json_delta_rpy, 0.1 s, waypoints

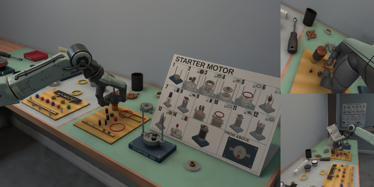R 537 302 58, -4 5 -100, 79 62 0, 5, tips 22 40 129, 24 74 130, 8 53 90, -13 48 79. Base. Camera 764 -689 580, -10 90 -42, 99 11 -1

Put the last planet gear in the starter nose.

{"arm": {"position": {"x": 0.3, "y": -0.1, "z": 0.1}, "thumb": {"thumb_x": 0.0, "thumb_y": -0.1, "thumb_z": 0.0}, "index": {"index_x": -0.4, "index_y": -1.7, "index_z": 0.0}, "middle": {"middle_x": 0.0, "middle_y": 0.1, "middle_z": 0.2}, "ring": {"ring_x": 0.0, "ring_y": 0.0, "ring_z": 0.1}}}
